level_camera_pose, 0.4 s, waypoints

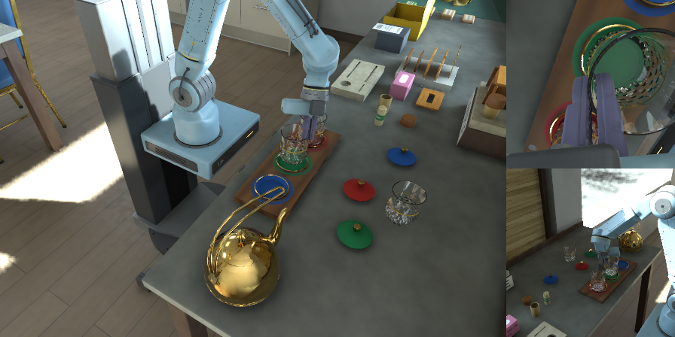R 147 549 723, -9 91 -40, -99 -12 -7, 5. Camera 660, 0 68 73, 100 -1 0
R537637431491591460401488493005

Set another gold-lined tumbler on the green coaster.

R537641430491591460401487493000
